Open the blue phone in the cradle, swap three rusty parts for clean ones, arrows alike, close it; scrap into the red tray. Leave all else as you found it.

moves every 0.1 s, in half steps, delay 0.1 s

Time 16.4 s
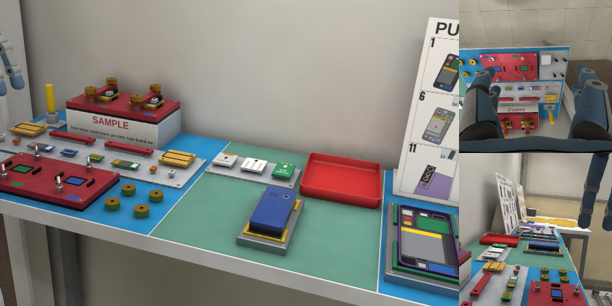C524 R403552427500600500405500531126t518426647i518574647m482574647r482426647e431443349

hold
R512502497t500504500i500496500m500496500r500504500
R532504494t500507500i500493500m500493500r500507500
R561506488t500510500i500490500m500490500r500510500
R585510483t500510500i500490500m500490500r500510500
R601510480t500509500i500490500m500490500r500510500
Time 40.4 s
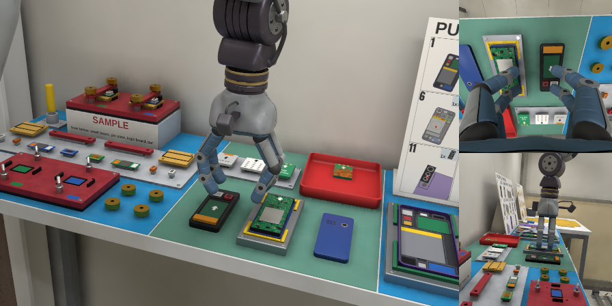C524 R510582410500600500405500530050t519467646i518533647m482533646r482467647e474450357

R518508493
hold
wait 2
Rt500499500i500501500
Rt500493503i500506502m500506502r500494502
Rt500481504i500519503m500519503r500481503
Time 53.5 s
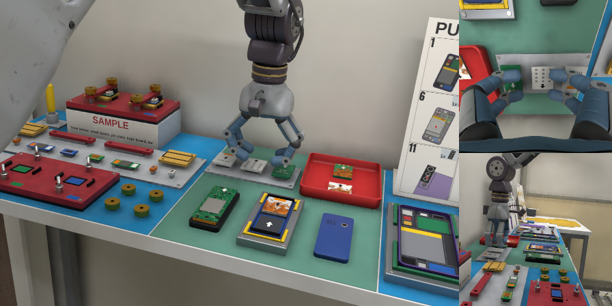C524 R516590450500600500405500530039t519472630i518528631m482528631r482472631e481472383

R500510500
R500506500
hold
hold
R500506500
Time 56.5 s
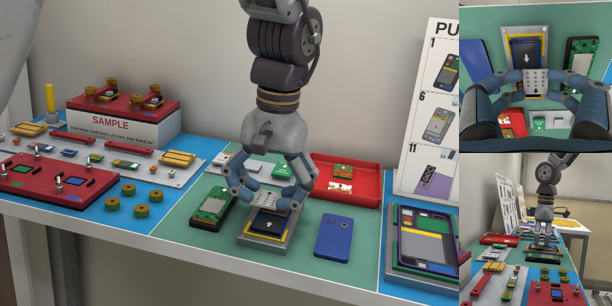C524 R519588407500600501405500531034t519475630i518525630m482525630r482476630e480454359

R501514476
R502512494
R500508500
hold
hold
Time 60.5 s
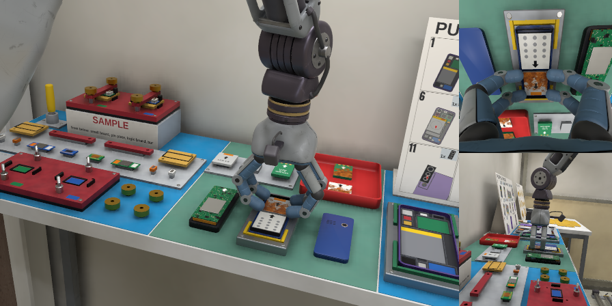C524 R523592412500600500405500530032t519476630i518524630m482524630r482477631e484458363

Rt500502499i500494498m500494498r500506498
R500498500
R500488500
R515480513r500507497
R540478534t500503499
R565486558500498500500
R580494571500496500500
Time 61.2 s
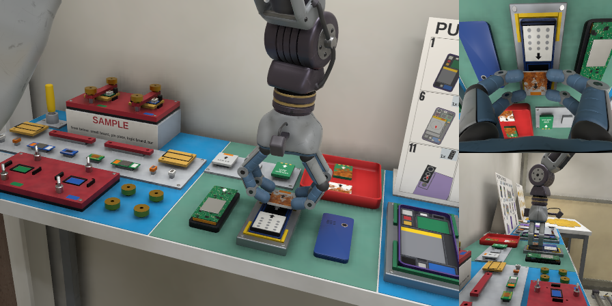C524 R528589416500600500405500530032t519476630i518524630m482524630r482477631e487460365

R587500577500496500500
R589500580
R584504575500498500500
R574512567500496500500
R553518547
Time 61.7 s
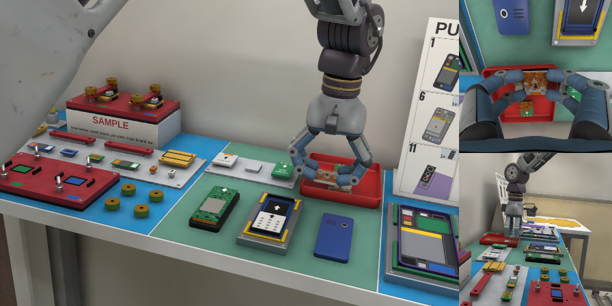C524 R547588434500600499404500528032t519476630i518524630m482524630r482477631e497473374

R527518524
R506516506502500498500
R500516500
R498516498
R500512498
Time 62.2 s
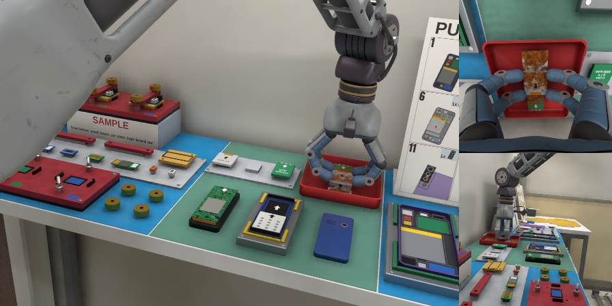C524 R554593440500600500404500526032t519476630i518524630m482524630r482477631e501481379

R500506500
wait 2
R500500500t500501499i500497499m500497499r500504499
Rt500501500i500499500m500499500r500501500
R500498500t500499500i500501500m500501500r500499500
R500494500
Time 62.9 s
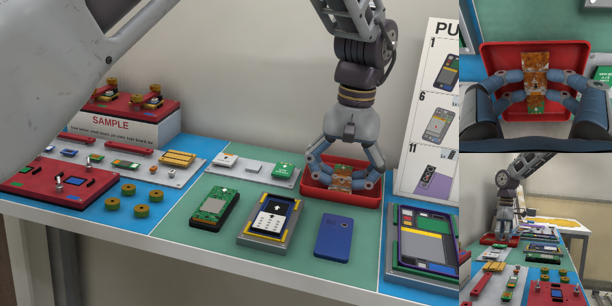C524 R554594440500600500404500526032t519476630i518524631m482524630r482477631e501482379

R500486500t500498500i500502500m500502500r500498500
R494480502t500497500i500503500m500503500r500496500
R471476508i500503500m500503500
R443478517500502500500
R420484523
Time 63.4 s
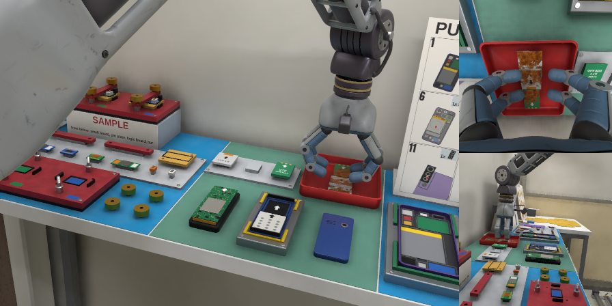C524 R548589441500600500404500527039t519473630i518527631m482527631r482473631e498478378

R406494526500502500500
R400498528500502500500
R400500528
R402500528500502502500
R404500528500502502500
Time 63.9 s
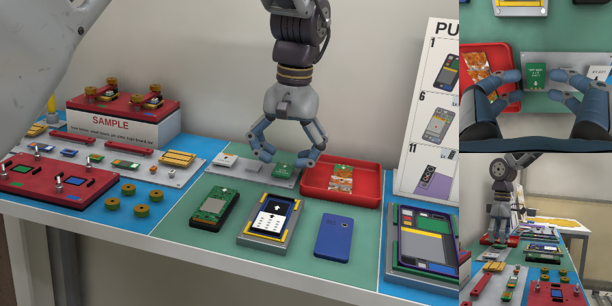C524 R524589448500600500404500528039t519473630i518528631m482528631r482472631e485472381

R404500528500502500500
R408502526500502500500
R427506522
R449510515500502502500
R474514506
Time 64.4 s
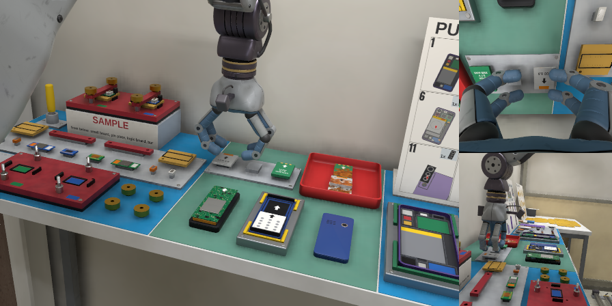C524 R505589454500600500405500530039t519473630i518528631m482528631r482472631e475470384

R490514501
R500510500500500500500
R500506500
hold
hold
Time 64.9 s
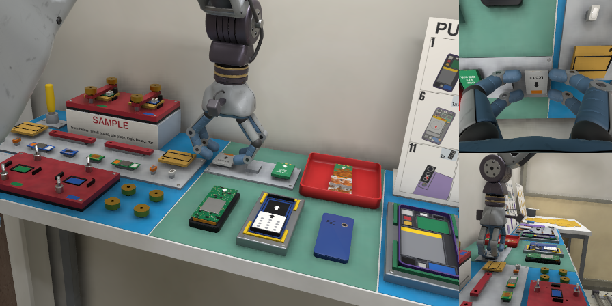C524 R502592454500600500405500530039t519473630i518528631m482528631r482472631e474471385

hold
R500504502
R498508502
R498508502
R498506500
R500504500
hold
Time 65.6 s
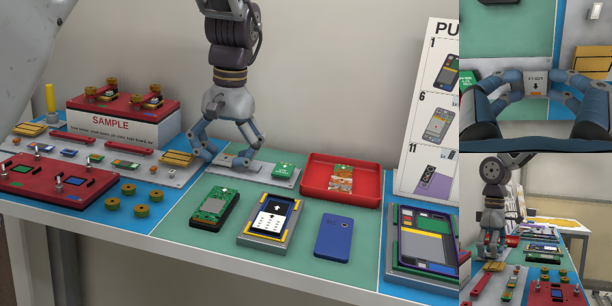C524 R502593454500600500405500530039t519473630i518528631m482528631r482472631e474471386

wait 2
Rt500505500i500496500m500497500r500504500
Rt500507500i500495500m500495500r500505500
Ri500495500r500505500
Rt500498500i500499500m500495500r500505500
Rm500499500r500501500
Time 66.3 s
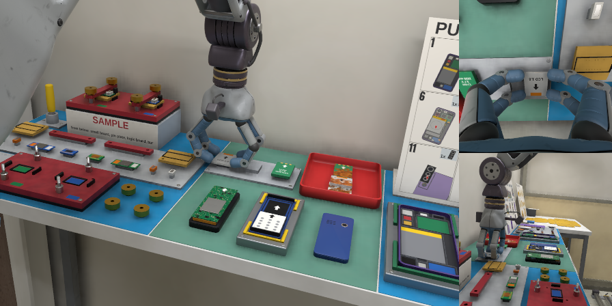C524 R502593454500600500405500530032t519477631i518525631m482524631r482477631e474471386

Rt500500499i500496499m500497499r500503499
Rt500502499i500494498m500494498r500506498
Rr500506498
Ri500495498r500506497
Rt500503499i500494497m500494497r500507497
R500498500
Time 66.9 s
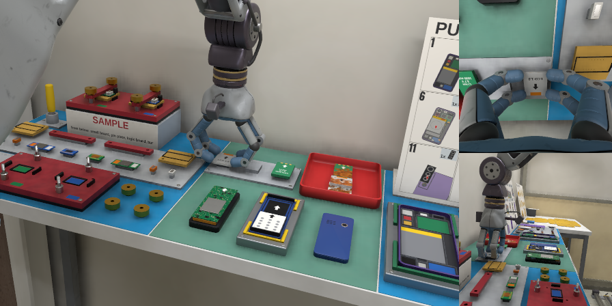C524 R502593454500600500405500530032t519476630i518524631m482524631r482476631e474471386

R500492500
R507480486
R518470463
R532470436
R539484414
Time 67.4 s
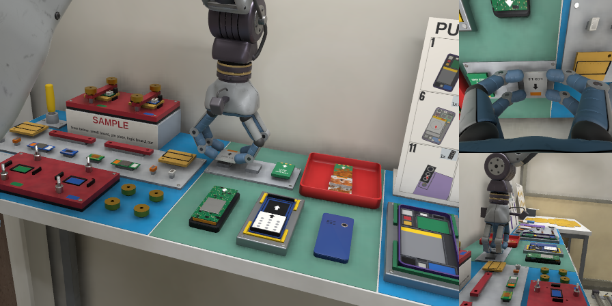C524 R505588448500600500405500530032t519476630i518524630m482524630r482476631e475466381

R546494401
R548498395
R548500395
R548500397
R542504410
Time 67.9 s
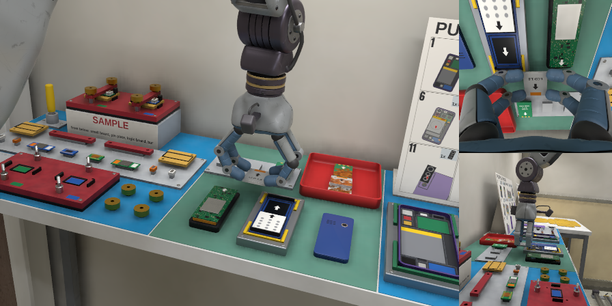C524 R516588424500600500405500530032t519476630i518524630m482524630r482476631e479459369

R532508430
R521514455
R511514479
R502512496
hold
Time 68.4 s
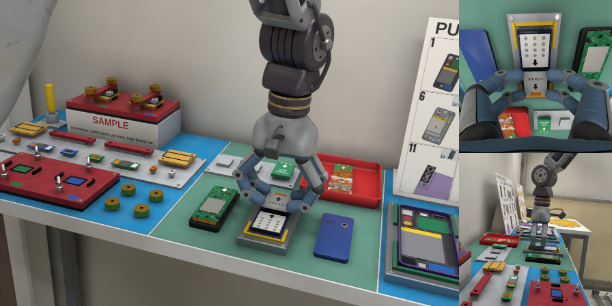C524 R523590411500600500405500530032t519476630i518524630m482524630r482476631e483457362

R500504502
R500502500
hold
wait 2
R500502500
R500506500
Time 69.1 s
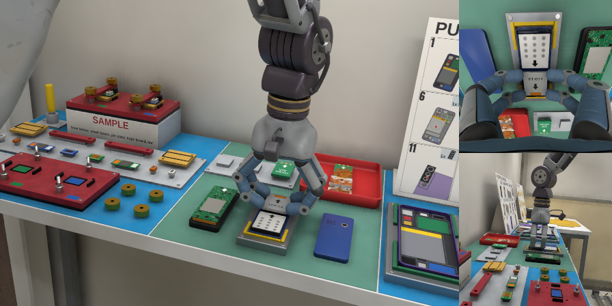C524 R523591412500600500405500530032t519476630i518524630m482524630r482476631e484457363

R500506500
R500506500
R500504500
R500504500
hold
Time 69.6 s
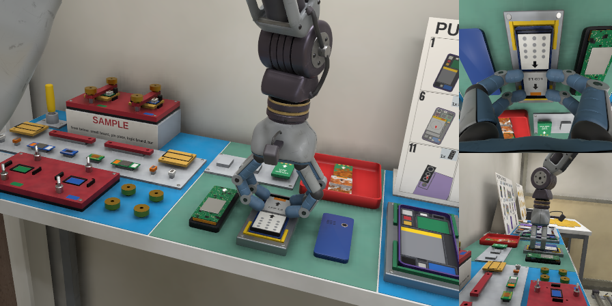C524 R523592412500600500405500530032t519476630i518524630m482524630r482476631e484458363

hold
Rt500501499i500497499m500497499r500504499
R500500500t500500501i500499500m500499500r500500501
R500498500t500499500i500501500m500501500r500499500
R500496500
R500494500t500498500i500502500m500502500r500498500
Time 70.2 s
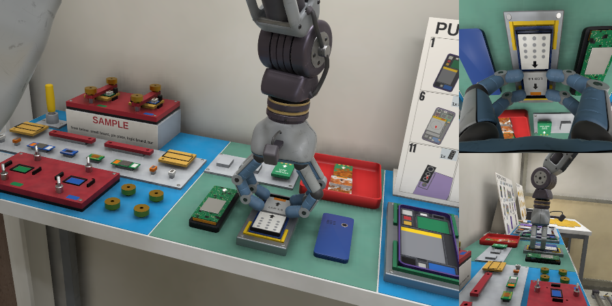C524 R523592412500600500405500530033t519475630i518524630m482524630r482476631e484458363

R496490502t500496500i500505500m500505500r500495500
R474486502i500504500m500504500
R448482505
R419486509
R403494510
